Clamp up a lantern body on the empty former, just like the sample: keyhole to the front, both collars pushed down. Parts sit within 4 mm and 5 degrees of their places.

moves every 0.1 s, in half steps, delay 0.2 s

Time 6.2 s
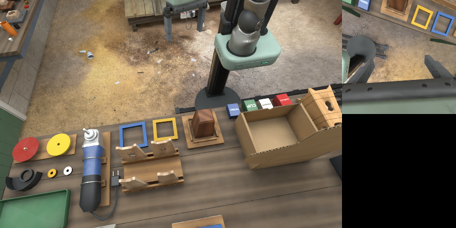C561 R508598378496598483416488448110e579545446

hold
B500495500
B500484500
B500468500
B500455500
B500448500
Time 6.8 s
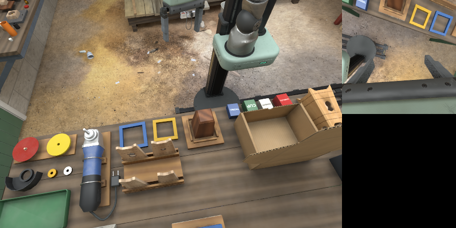C561 R502598377496598483416488448110e573545445

B501446500
B501449500
B500457500
B500470500
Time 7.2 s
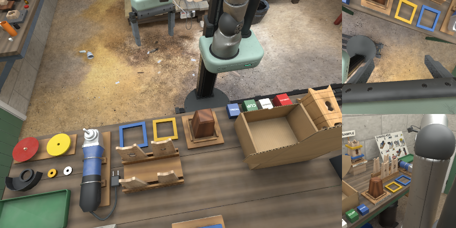C561 R481599373496598483416488448110e555545442

B500486500
hold
hold
hold
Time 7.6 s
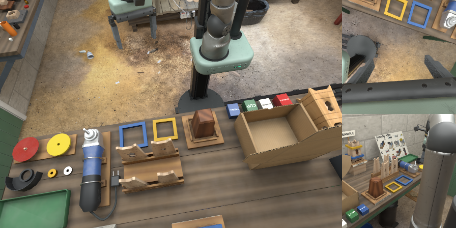C561 R470599371496598483416488448110e541545439

hold
hold
hold
R497502490497502499500
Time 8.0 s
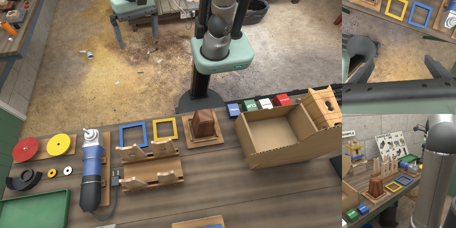C561 R471598371496598483416488448110e542545439

R494504469494504497500
R489510444489506493500
R487514420485510490500
R487520397481512488500e460516447
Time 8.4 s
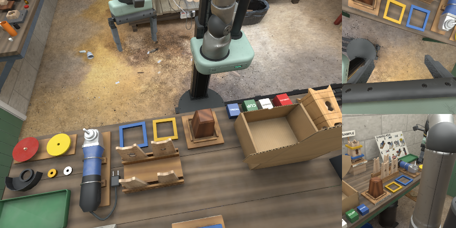C561 R469600364499598478414488451110e538546437

R490524374479514487500e460522431
R496530355478516485500e462530418
R502536347478518485500e467538410
R514542340480520486500e479544403
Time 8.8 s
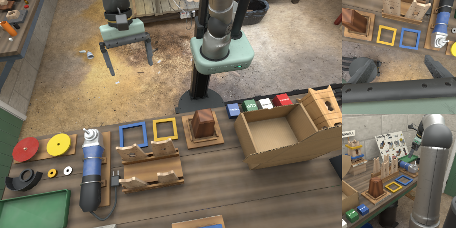C561 R467605338506593464408491462110e528551422

R528544339481518488500e492548401
R541544341482516489500e505550403
R552542353486514492500e516550410
R557538371487512494500e524548422
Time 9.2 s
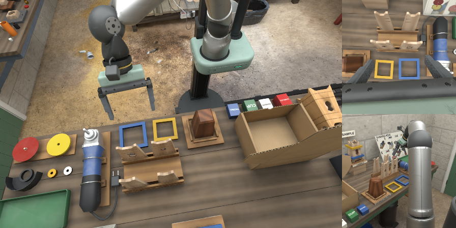C561 R472614302509587451403497476110e525562400

R559534393488508495500e528542436
R554526416491506496500e527534450
R538518441494504497500e521524468
R522510469
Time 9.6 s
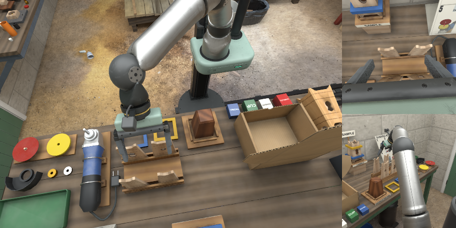C561 R484622278510583444402500483110e531571385

R507504489
hold
hold
hold
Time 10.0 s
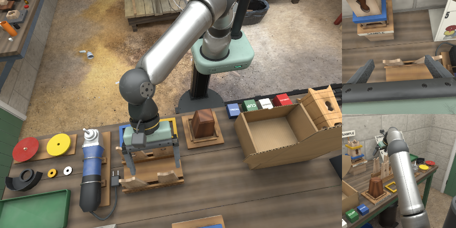C561 R487623274510582443401500483110e532573382

hold
R520514495498500501460
R538530490
R533546488
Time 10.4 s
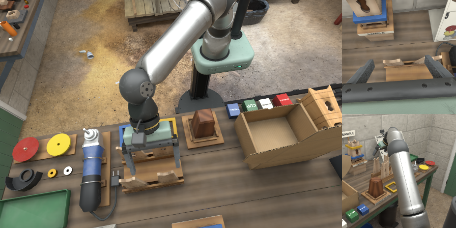C561 R489625274510581443401500483099e533573382

R514556488
R505556488
R502544492
R500526496
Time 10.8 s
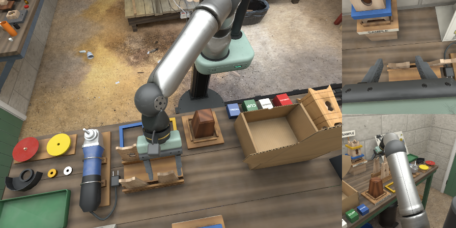C561 R493636271510581443401500483070e535574380

hold
R500500500
R500500500500500500468
R500500500
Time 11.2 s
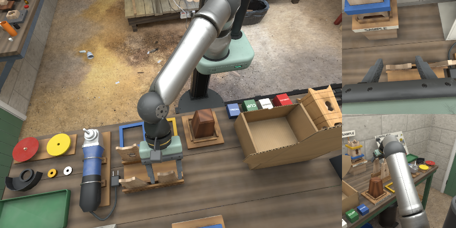C561 R493639270509581443401500483070e535575379

hold
hold
hold
hold
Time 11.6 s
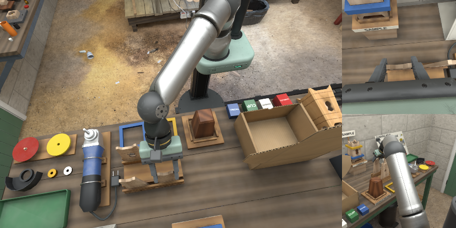C561 R493639270509581443401500483051e535575379

R500480500
R505458501
R524440505
R542438508500498500500
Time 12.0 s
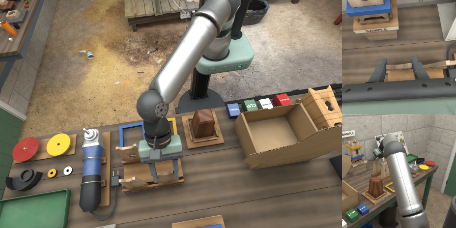C561 R494635270510581443401500483051e535574380

R552456514499484498500
R554484522499470498500
R553498528499464498500
R554500534499462498500
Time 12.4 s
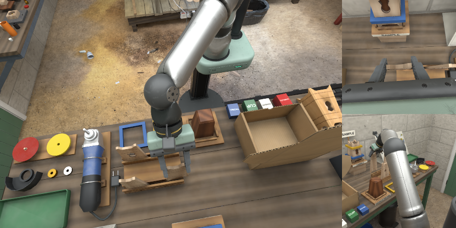C561 R504626273517581444404500472051e538569385

R551502540499462498500
R549504541498464497500
R549504541501464497500
R548504539501462497500
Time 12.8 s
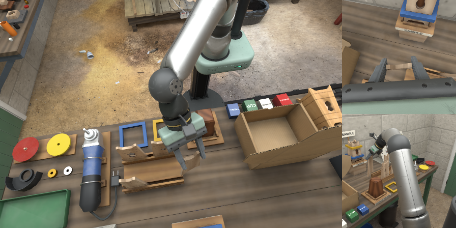C561 R516626282533580449416500446051e538564391

R548504539499462498500
R544502541499464498500
R544504541499464498500
R544504541499464498500
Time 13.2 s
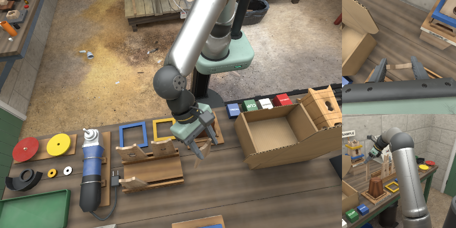C561 R527627291547579461435501424051e537562394

R541504543499464498500
R537504545501462497500
R529504548501462497500
R522502550499464498500
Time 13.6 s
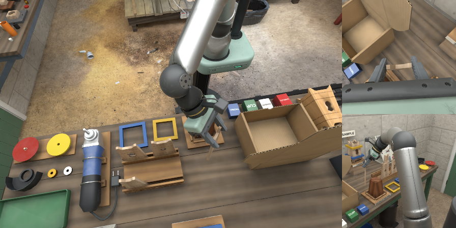C561 R536628300557578475459501409051e537561396

R516502556499464498500
R511502556499462498500
R506504559499462498500
R500504560501464497500
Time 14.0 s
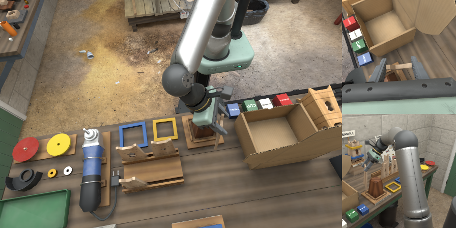C561 R540628312563577491486500401051e537559398

R494504559501466497500
R491508553499470498500
R489516536500480500500
R487524521500490500500
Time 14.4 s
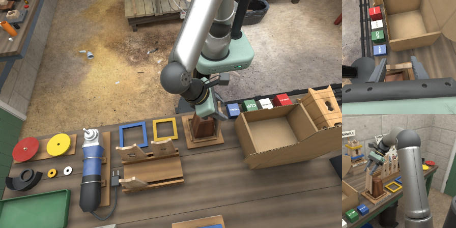C561 R539630325564576507512499401051e536558400

R492518507500496500500
hold
R500500500
hold
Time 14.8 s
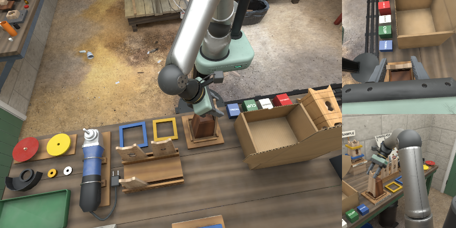C561 R537633328564576510516499401051e535559400

hold
R500508500
R500516500
R500518500502500499500
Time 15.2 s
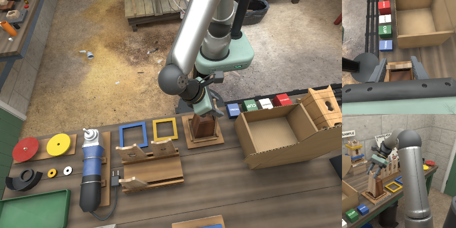C561 R537634328564576510516499401051e535559400

R500516500
hold
hold
hold
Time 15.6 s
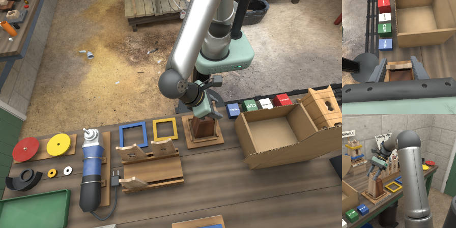C561 R537637328564576511516500401051e534560399

R499500498500500500519
hold
R500500500
hold
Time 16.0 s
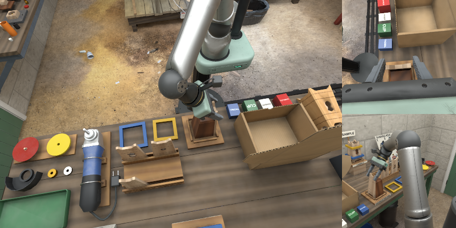C561 R537637328564576510516500401070e534560398

R500486500500504500500
R500462500500514500500
R495446496500524500500
R483442487500532500500
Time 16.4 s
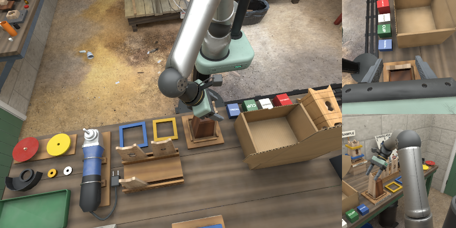C561 R537633328565576507512500401070e535558401

R464458470500534500500
R446482455500536500500
R436500444501536502500
R434506445501536502500
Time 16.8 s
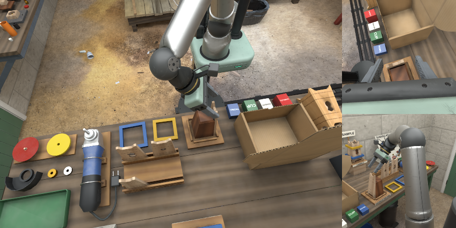C561 R530624321564576491486500401070e534557404

R435504447500536500500
R434504445501538502500
R435506447501538502500
R438506448501536502500
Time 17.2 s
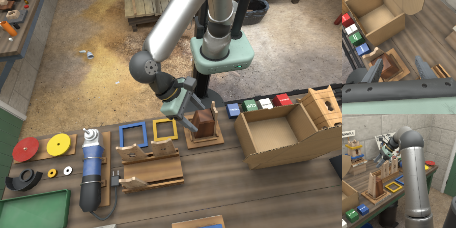C561 R515625309558577474459501409070e530561398

R437504446499536503500
R440504447498536501500
R439504450500538500500
R436504449501538502500
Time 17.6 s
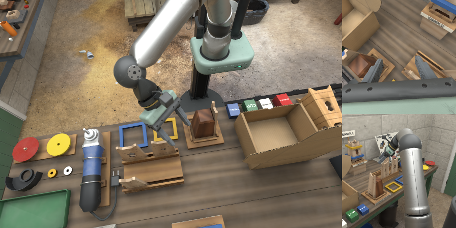C561 R501626298549578460435501424070e526566393

R437504446501536502500
R437504446499536503500
R436506444499538503500
R436504444501538502500
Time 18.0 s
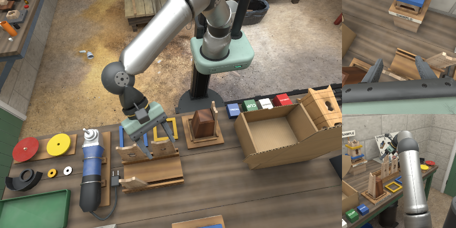C561 R487627286535579449417501445070e522573387

R436504444501536502500
R434504445499536503500
R440504451498532501500
R455504461500524500500
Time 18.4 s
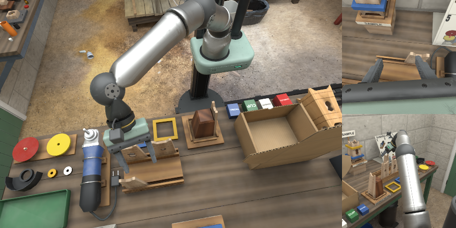C561 R472628274518579442404501471070e518584379

R472502475501516502500
R489500488
hold
hold
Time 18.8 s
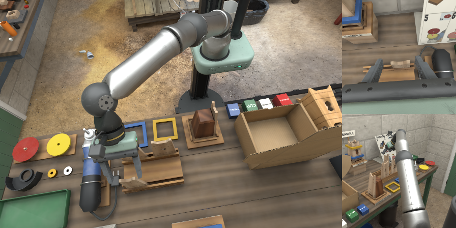C561 R466628268511580441402500483070e513593375

hold
hold
R501524495
R503546489
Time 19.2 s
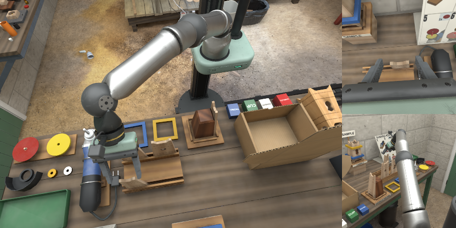C561 R465628268511580440402500483070e513593375

R504550486
R503540489498500501500
R501526495
R501510497
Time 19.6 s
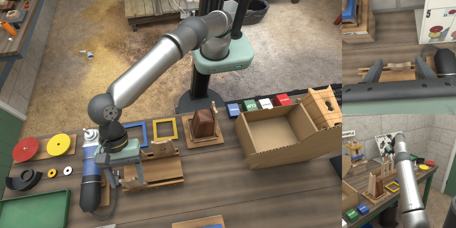C561 R466638266510579440402500483070e514595373

hold
R500500500500500500468
hold
R500500500
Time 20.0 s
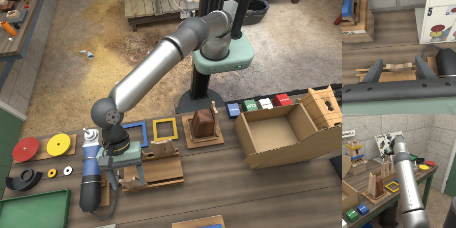C561 R466639265510579440402500483055e514595373

hold
hold
hold
R500480500
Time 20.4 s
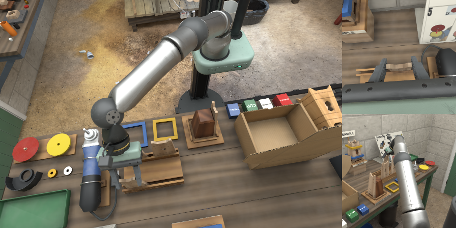C561 R466639265510579440402500483051e514595373

R505458501
R524442505
R543438507500498500500
R557456511500484500500
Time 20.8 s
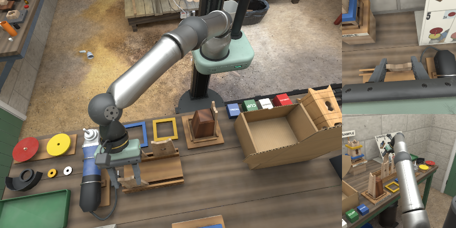C561 R468631266510579440402500483051e515592374

R562482515503470501500
R564498519503464501500
R566500522501464502500
R568500526501462502500
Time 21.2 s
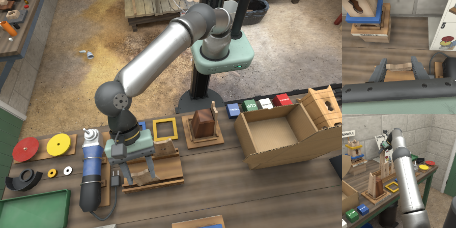C561 R482626269521580443407499465050e520585377

R566502527503462501500
R562504529503464501500e520482507
R560502533501464502500e518482508
R554502538501462502500e513482511
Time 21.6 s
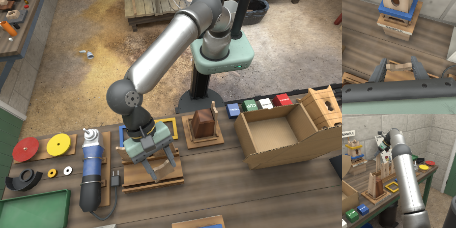C561 R496626275535581452420498440050e525579379

R549504541501462502500
R544504544503464501500
R539504549503464501500
R533504555501462502500
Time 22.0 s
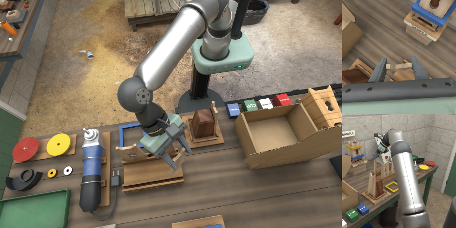C561 R508627284545582464441498420050e528575382

R530504557501462502500
R523502561504464502500
R519504565504464502500
R518504568501462502500
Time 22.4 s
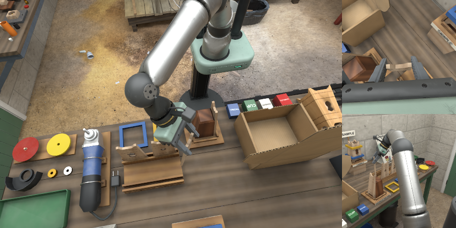C561 R514628296552583479466498406050e529570386

R515504567501462502500
R515504567503462501500
R515504567503464501500
R513506564502466503500
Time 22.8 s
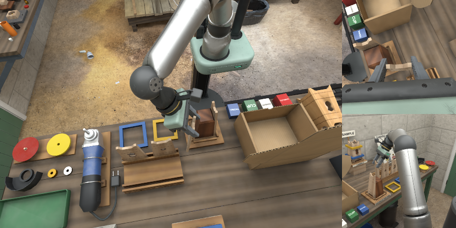C561 R518629312555583495494498400050e531566391

R513508559502470503500
R514518540501480502500
R511524524500490500500
R508516509
